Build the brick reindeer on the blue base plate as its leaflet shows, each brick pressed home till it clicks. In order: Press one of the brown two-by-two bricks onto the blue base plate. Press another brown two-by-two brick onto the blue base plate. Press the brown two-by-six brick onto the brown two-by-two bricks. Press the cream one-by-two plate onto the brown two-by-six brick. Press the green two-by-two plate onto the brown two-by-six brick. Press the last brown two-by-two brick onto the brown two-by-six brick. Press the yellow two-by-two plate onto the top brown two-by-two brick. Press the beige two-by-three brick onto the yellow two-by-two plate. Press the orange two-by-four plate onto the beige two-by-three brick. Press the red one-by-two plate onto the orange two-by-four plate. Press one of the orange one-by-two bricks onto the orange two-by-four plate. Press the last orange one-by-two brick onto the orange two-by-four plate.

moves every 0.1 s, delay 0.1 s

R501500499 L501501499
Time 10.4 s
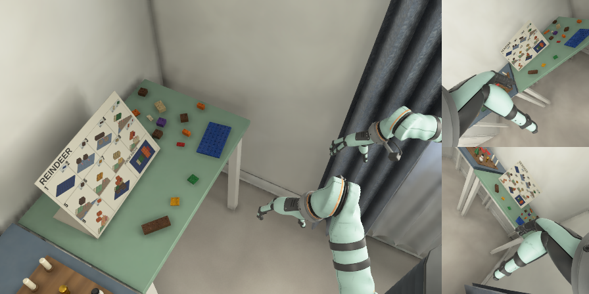C554 R594749426500600500404500530081t513490603i518589604m503590605e688724421 L534719360500600500596500470081t513510603i518411604m503411605e574712289

R499500494t500506501i500494501m500494500
R497499487t500511501i500489501m500488500 L501500498
R493497474t500511501i500488501m500488500
R489496458t500512500i500489500m500488500
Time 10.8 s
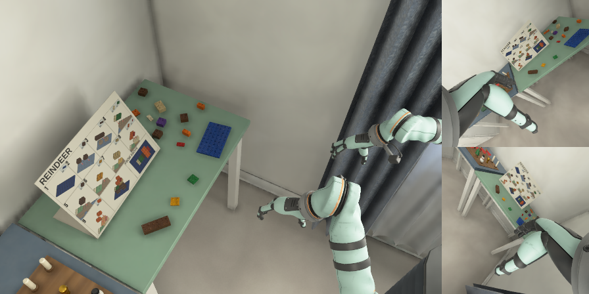C554 R592748421500600500404500530067t513499605i518578606m503579605e685725421 L534719360500600500596500470081t513510603i518411604m503411605e574712289

R486495448t500511500i500489500m500488500e471514494
R485494445t500505500i500498500m500498500e465517490
R485494444t501520498i500488499m500493499e460517487
R485495444t500503500i500497500m500497500e457517482
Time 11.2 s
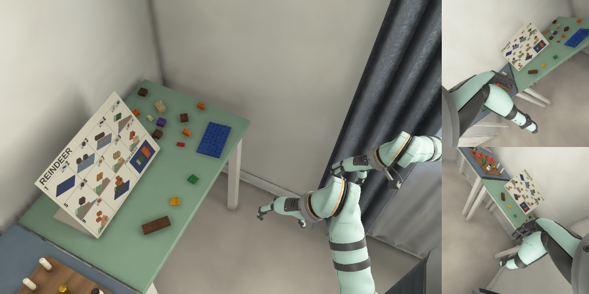C554 R585746397500600500405500530046t513511605i518569606m503571605e671733416 L534719359500600500596500470081t513510603i518411604m503411605e574712289

R485495444t501514498i500490499m500492499e455517476
R485494445t500494500i500503500m500500501e454516469
R478494450m500501500
R467495457
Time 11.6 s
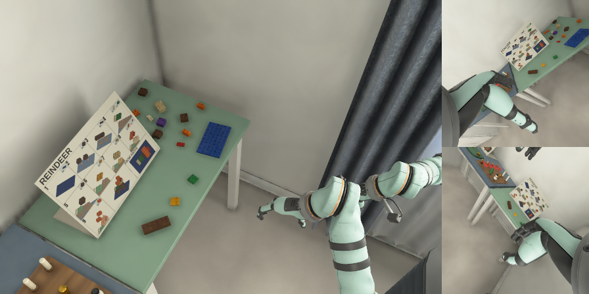C554 R577743374500600500405500530039t513515604i518566605m503567605e651740403 L534719359500600500596500470081t513510603i518411604m503411605e574712290

R460496473
R459497490
R466499500
R478500503
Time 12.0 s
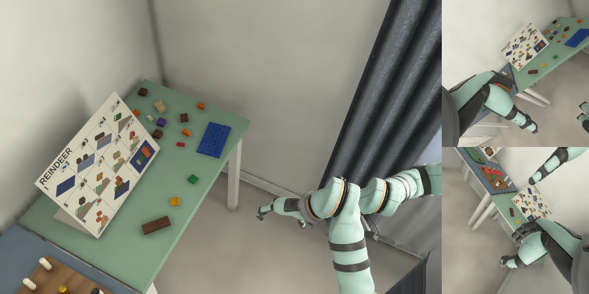C554 R560742367501600500404501530044t513511604i518567605m503567605e634737397 L533719359500600500596500470081t513510603i518411604m503411605e574712290

R489500502
hold
hold
hold
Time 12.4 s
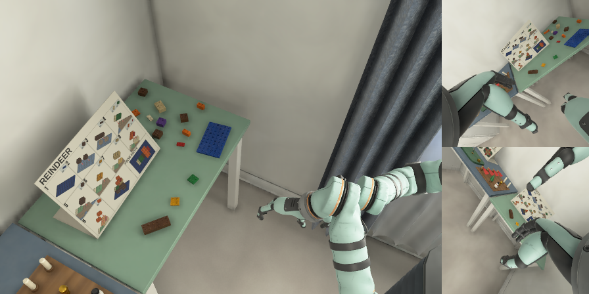C554 R557741368500600500404500530044t513511604i518567605m503567605e632736397 L534719359500600500596500470081t513510603i518411604m503411605e574712290

hold
hold
hold
R501502499
hold
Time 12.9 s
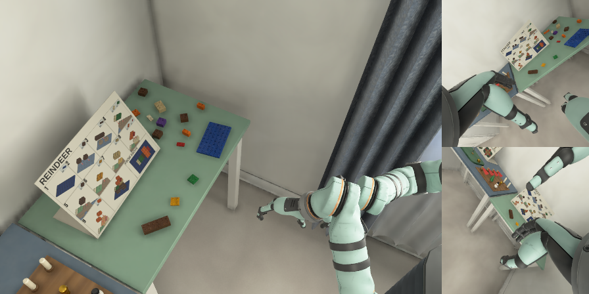C554 R557742368500600500404500530044t513511604i518567605m503567605e632736398 L534719359500600500596500470081t513510603i518411604m503411605e574712290

hold
hold
B502499501
B506495505
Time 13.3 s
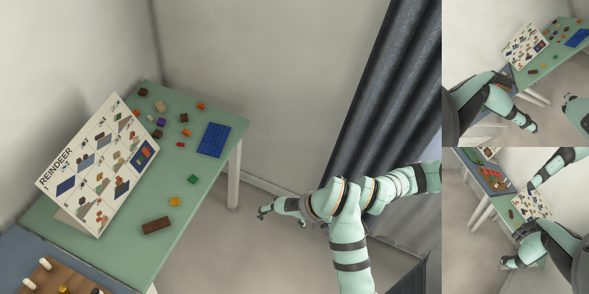C554 R557742368500600500404500529044t513511604i518567605m503567605e632736398 L534719359500600500596500471081t513510603i518411604m503411605e574712290

B511489510
B517484514
B522480518
B527475523
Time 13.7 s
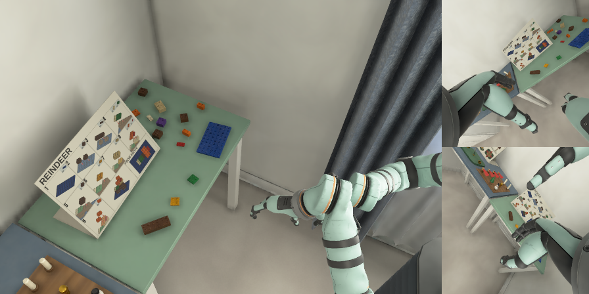C554 R550742372500600500403500525044t513511604i518567605m503567605e623736405 L527718362500600500597500474081t513510603i518411604m503411605e570712295

L499502502 B533471528
B537467531
B541463534
B545461537
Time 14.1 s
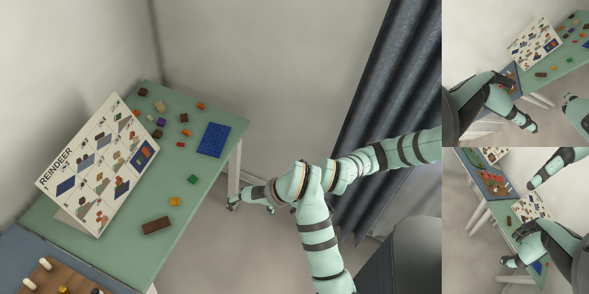C554 R533742380500600500401500516044t513511604i518567605m503567605e603736420 L511719368500600500599500484081t513510603i518411604m503411605e560712305

B548459539
B550456541
B552455543
B553454543
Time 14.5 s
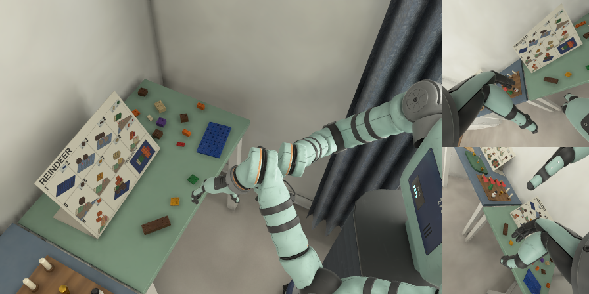C554 R508742389500600500400500504044t513511604i518567605m503567605e573736437 L488719375500600500600500496081t513510603i518411604m503411605e545712318

B553454543
B552455543
B552455543
B550456542
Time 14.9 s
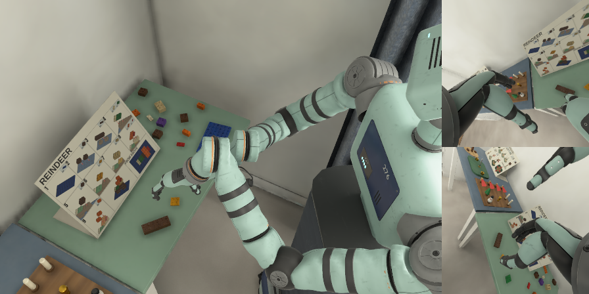C554 R482742395500600500400500490044t513511604i518567605m503567605e540736451 L463719378500600500600500510081t513510603i518411604m503411605e528712329

B548458540
B545461537
B541464534
B537467530
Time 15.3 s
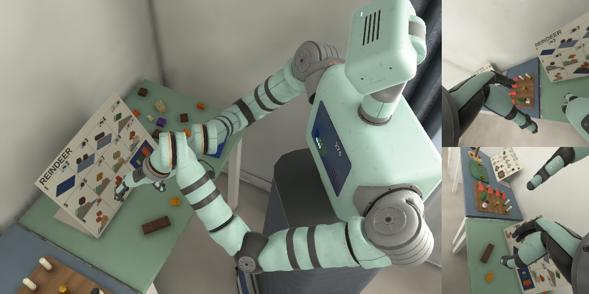C554 R458742397500600500402500479044t513511604i518567605m503567605e510736459 L442719378500600500598500521081t513510603i518411604m503411605e512712337

B533470527
B528475524
B523480519
B518484515
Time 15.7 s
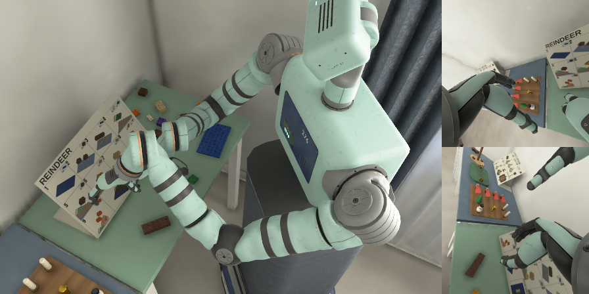C554 R443742397500600500404500472044t513511604i518567605m503567605e490736463 L428719377500600500596500528081t513510603i518411604m503411605e501712341

B512489510
B506494505
hold
hold
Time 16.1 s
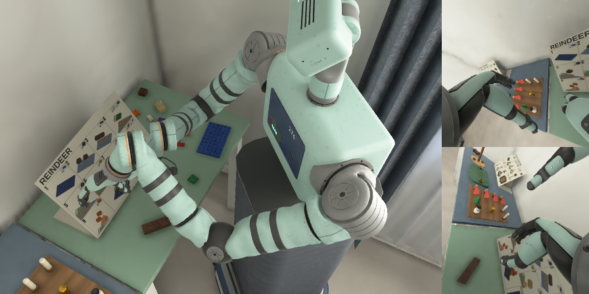C554 R439742396500600500405500470044t513511604i518567605m503567605e485736464 L424719376500600500595500530081t513510603i518411604m503411605e498712342

hold
hold
hold
hold
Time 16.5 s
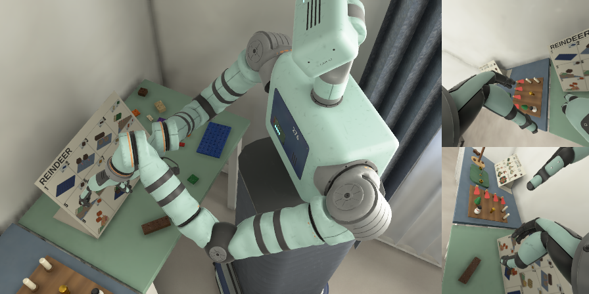C554 R439742396500600500405500470044t513511604i518567605m503567605e484736464 L425719376500600500595500530081t513510603i518411604m503411605e498712342

R501504500e499503498 L501504500e497499495
R502509499e499509498 L502509500e495501490
R502515499e498515498 L502515499e493505488
R502520499e498520498 L502520498e493510487
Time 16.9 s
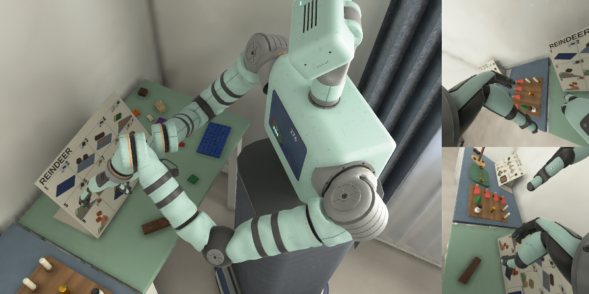C554 R439746396500600500405500470044t513511604i518567605m503567605e485740464 L425723376500600500595500530081t513510603i518411604m503411605e497713338

R501525500e498523499 L501524499e493512487
R500527500e499524499 L500527500e493514488
R500524500e498523498 L500524500e494514491
R501521500e497522497 L501520499e494514493
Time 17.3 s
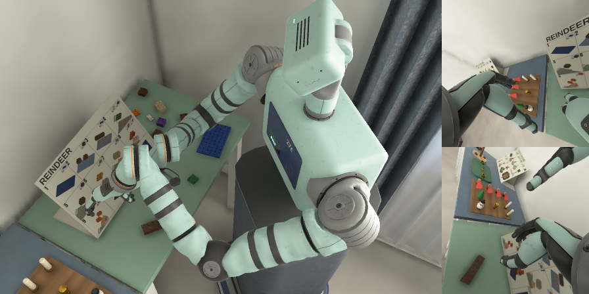C554 R439757396500600500405500470044t513511604i518567605m503567605e485750464 L425734376500600500595500530081t513510603i518411604m503411605e494720333

R502520500e497522496 L502519500e493514493
R502522499e497523497 L502522500e493514492
R501521499500500499500e497523496 L501521499e493515493
R500521500e497523496 L501520499500500499500e493514494
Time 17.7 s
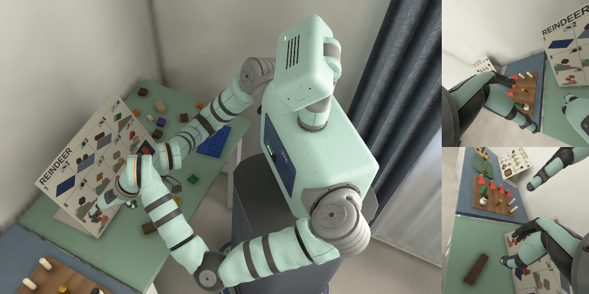C554 R439766396501600500405501470044t513511604i518567605m503567605e484761464 L425743376500600500595500530081t513510603i518411604m503411605e492728329

R501521500e497523497 L501521500e493514493
R501521499e497523496 L501521500e492514493
R501522499e497524496 L501521499e492514492
R502522500e497524496 L502521500e492513491
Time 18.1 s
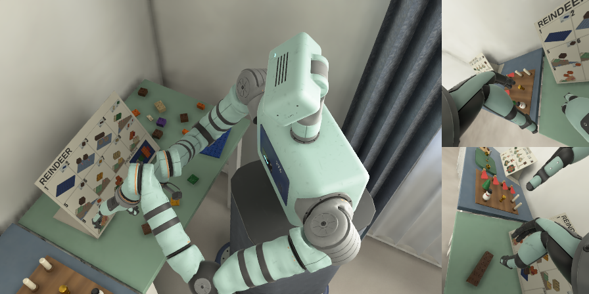C554 R439776396501600500405501470044t513511604i518567605m503567605e483771463 L425753376501600500595499530081t513510603i518411604m503411605e489735326

R502520500e497524496 L502520500e492514492
R501519500e497524495 L501519499e492516495
R501520500e497524495 L501519500e493520497
R501518499500500501500e497524493 L501516500e493521498
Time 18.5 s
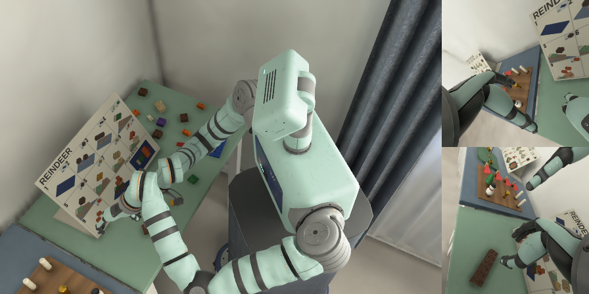C554 R439784396501600500405501470044t513511604i518567605m503567605e482782462 L425761376501600500595499530081t513510603i518411604m503411605e485743324

R501512500e497523489 L502511500e492517498
Re497514491 L502506500500500501500e495509499
L502501500
hold
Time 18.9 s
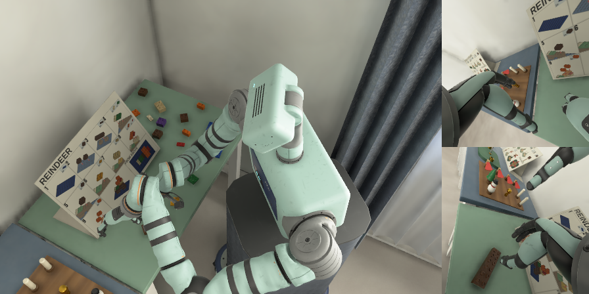C554 R439787396500600500405500470044t513511604i518567605m503567605e482789459 L425764376500600500595500530081t513510603i518411604m503411605e483748323

hold
hold
hold
R499502507
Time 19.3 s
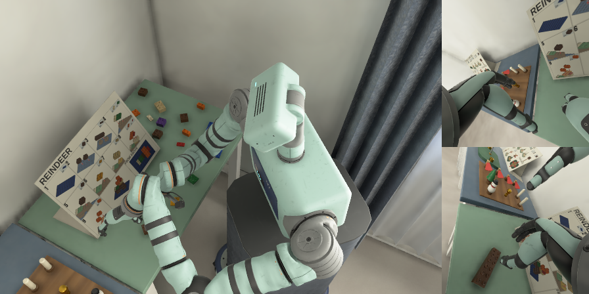C554 R439787396500600500405500470044t513511604i518567605m503567605e482789459 L425764376500600500595500530081t513510603i518411604m503411605e483748323

R499502518
R498502535500497499500
R496502549499494498500
R495503557499495498500
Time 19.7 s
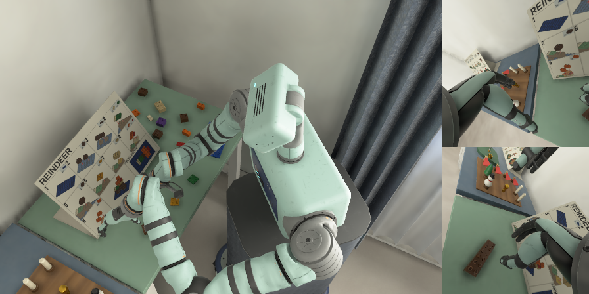C554 R438787411502600499406501465044t513511604i518567605m503567605e485788473 L425764376500600500595500530081t513510603i518411604m503411605e484748323

R494503559
R495503559
R498505558501501500500e529489540
R502507558501502500500e537491534
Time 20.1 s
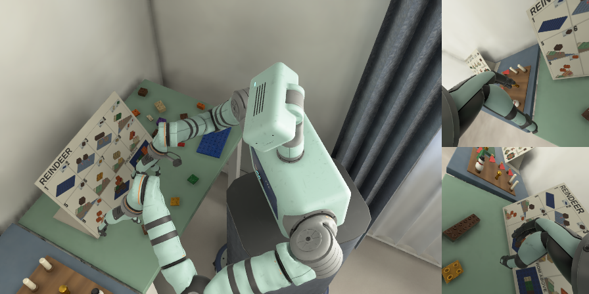C554 R436788437503600499407502464044t513511604i518567605m503567605e497783495 L425764376500600500595500530081t513510603i518411604m503411605e484748323

R506508557501502501500e541492529
R508508558501502501500e543491524
R509508558e541491518
R508507558501502501500e537490514
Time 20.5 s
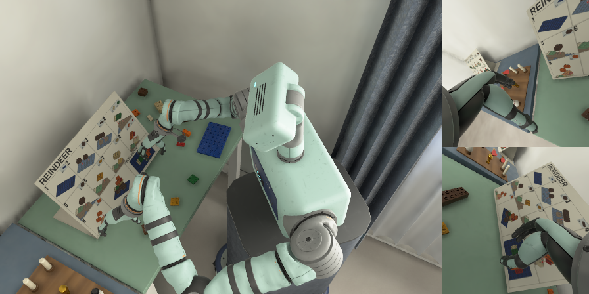C554 R439791463502600499406501466044t513511604i518567605m503567605e517779505 L425764376500600500595500530081t513510603i518411604m503411605e484748323

R506506558e531490512
R505505558e523490510
R504504559501501500500e518490508
R502504559e511491507
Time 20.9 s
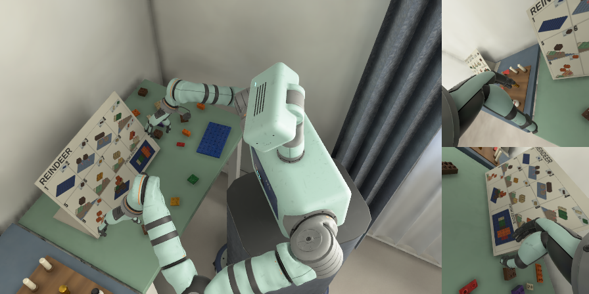C554 R441793489501600499405501468044t513511604i518567605m503567605e529775509 L425764376500600500595500530081t513510603i518411604m503411605e484748323

R499505558501503500500e504492507
R494506557502509500500e496495506 L501501499
R488506557502515501500e489497504
R482508554501519501500e481499502
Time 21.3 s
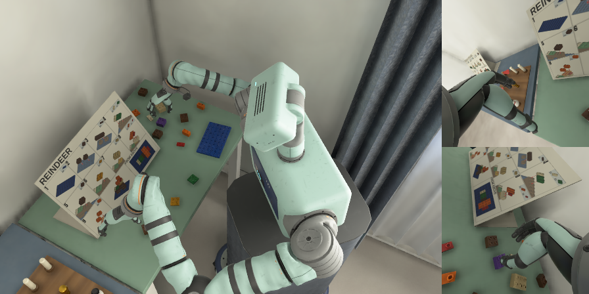C554 R438794516500600499402500479044t513511604i518567605m503567605e529773511 L425764376500600500595500530081t513510603i518411604m503411605e484748323

R476509552501522500500e473500501
R471510550501523500500e466499501
R468511548502523500500e461497500
R466511546502523500500e458494500
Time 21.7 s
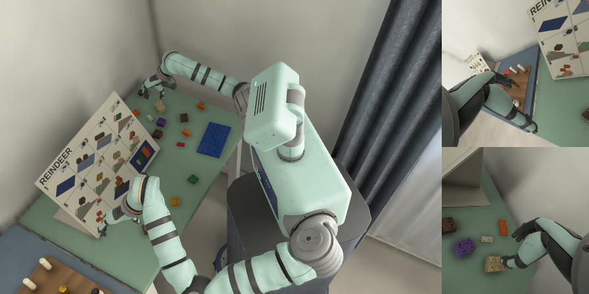C554 R426799539500600499401501512044t513511604i518567605m503567605e515772512 L425764376500600500595500530081t513510603i518411604m503411605e484748323

R466510544502521500500e455490499
R470511540502514500500
R475512533502506501500
R484512521502502501500
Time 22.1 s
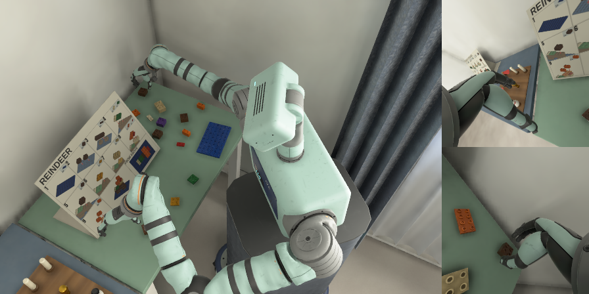C554 R413804557500600499405501533044t513511604i518567605m503567605e497766512 L425764376500600500595500530081t513510603i518411604m503411605e484748323

R492511509
R497507501
R500502499
hold
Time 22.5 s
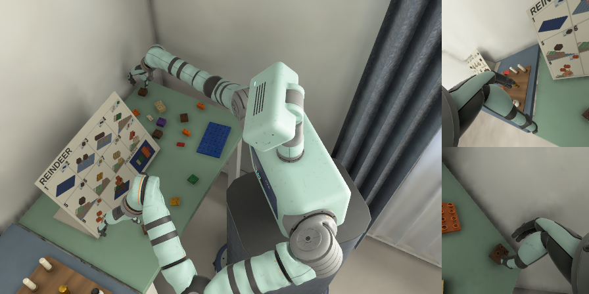C554 R411807560500600500406500533044t513511604i518567605m503567605e493765512 L425764376500600500595500530081t513510603i518411604m503411605e484748323

hold
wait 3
R501499499
hold
R501500499
